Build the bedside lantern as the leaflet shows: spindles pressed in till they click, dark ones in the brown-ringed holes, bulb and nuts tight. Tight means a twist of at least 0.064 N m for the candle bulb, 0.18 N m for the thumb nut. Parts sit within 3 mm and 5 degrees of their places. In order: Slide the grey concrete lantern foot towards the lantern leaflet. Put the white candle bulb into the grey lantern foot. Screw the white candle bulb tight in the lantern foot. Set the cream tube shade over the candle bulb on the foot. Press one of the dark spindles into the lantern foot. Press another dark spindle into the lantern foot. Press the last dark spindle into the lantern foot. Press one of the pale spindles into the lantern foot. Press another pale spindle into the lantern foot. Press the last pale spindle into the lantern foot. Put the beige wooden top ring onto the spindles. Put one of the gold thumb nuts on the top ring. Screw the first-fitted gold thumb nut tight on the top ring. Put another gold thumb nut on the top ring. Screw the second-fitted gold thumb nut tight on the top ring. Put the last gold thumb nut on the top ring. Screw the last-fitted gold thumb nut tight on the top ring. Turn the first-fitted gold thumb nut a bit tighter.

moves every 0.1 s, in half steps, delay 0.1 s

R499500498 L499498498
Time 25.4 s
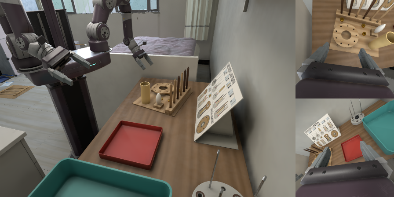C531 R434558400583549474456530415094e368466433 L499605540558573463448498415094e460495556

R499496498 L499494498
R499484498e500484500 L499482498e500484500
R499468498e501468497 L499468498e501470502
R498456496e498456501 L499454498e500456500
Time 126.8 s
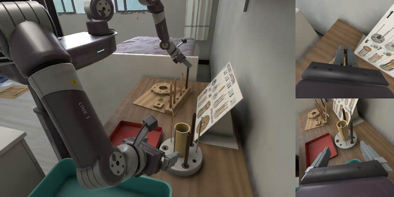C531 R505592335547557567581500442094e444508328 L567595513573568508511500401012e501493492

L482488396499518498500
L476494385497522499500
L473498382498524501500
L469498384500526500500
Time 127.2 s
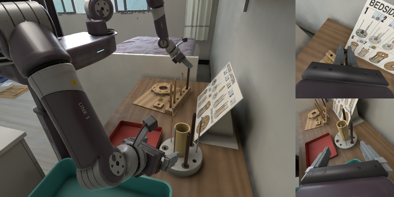C531 R505592335547557567581500442094e444508328 L564591493573568500500500400012e500487483

L465496384499526498500
L461492386497526499500
L455488386497528499500
L450486389498528501500e485484450
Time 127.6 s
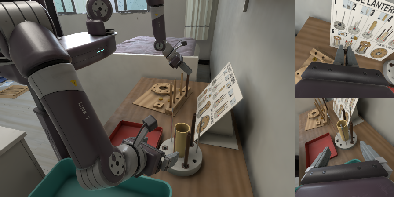C531 R505592335547557567581500442094e444508328 L557591469572568487482500402012e500484472

L445482393498530501500e469484448
L441478395497530499500e463480451
L436476398497532499500
L434474398500534500500
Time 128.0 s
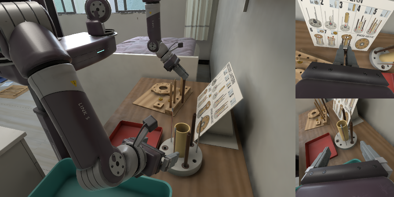C531 R505592335547557567581500442094e444508328 L546588446568568473463500407012e495480461

L434478398500536500500
L434480398497536499500
L435484396496538500500
L437490395498540501500
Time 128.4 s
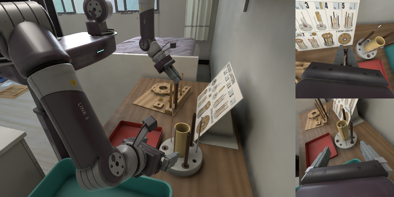C531 R505592335547557567581500442094e444508328 L533583425560568458442501419012e490475451

L444500391498540501500
L450508391498540501500
L457518390498538501500
L464526391498534501500
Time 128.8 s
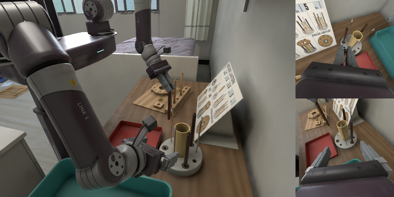C531 R505592335548557567581500442094e444508328 L521583402546568443422500438012e487475439

L471532401498528501500
L477536414498524501500
L483540435499518498500
L489536454499510498500
